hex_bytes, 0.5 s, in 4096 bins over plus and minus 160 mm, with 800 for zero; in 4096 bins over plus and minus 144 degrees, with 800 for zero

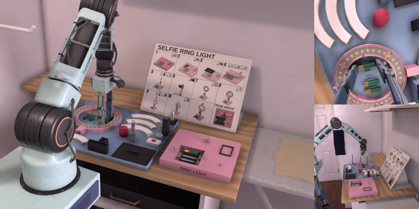R -170 722 1296, 0 100 0, -35 0 -94, 55. Base. Camera 754, 2 45 89, 100 -5 0

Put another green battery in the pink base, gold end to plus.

800800800800800800B6C800800800
